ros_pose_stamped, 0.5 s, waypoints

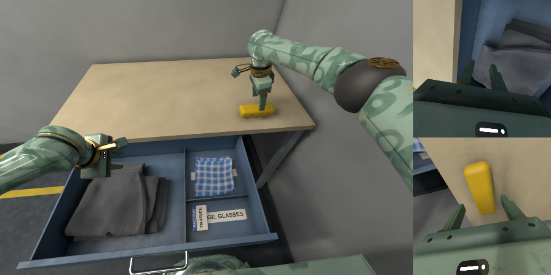R 665 -266 877, -1 -20 -98, 100 -1 0, 80. L 459 248 844, 42 -6 -91, -91 0 -42, 35. Base. Head -6 52. Camera 177 -7 1282, 62 -6 -79, -10 -100 0
right_pose: {position: {x: 0.6651, y: -0.2663, z: 0.8769}, orientation: {x: 0.706, y: 0.701, z: -0.072, w: 0.069}}
right_gripper: {position: 0.0803}
left_pose: {position: {x: 0.4594, y: 0.2475, z: 0.8438}, orientation: {x: -0.685, y: 0.695, z: -0.172, w: 0.132}}
left_gripper: {position: 0.0348}
base: {forward: 0.0000, left: 0.0000, turn_left: 0.000}
head: {pan: -0.100, tilt: 0.902}

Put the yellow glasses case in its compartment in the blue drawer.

right_pose: {position: {x: 0.6686, y: -0.2684, z: 0.8505}, orientation: {x: 0.703, y: 0.704, z: -0.069, w: 0.072}}
right_gripper: {position: 0.0773}
left_pose: {position: {x: 0.4593, y: 0.2474, z: 0.8439}, orientation: {x: -0.685, y: 0.695, z: -0.172, w: 0.132}}
base: {forward: 0.0001, left: 0.0000, turn_left: 0.000}
